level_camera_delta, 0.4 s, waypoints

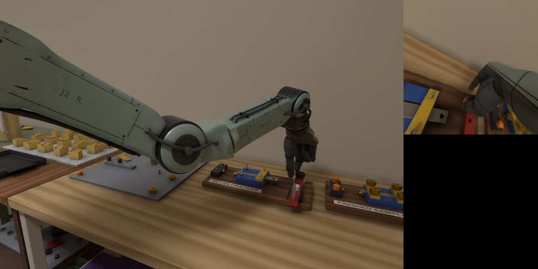R 303 299 736, 0 100 0, 67 0 75, 21, tips 19 28 149, 20 82 150, 8 52 89, -13 49 80. Base. Camera 362, 0 24 97, 100 0 0

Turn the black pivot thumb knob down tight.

R529501467500500501498t501503500i500499499m500500500r500500500 B500500501
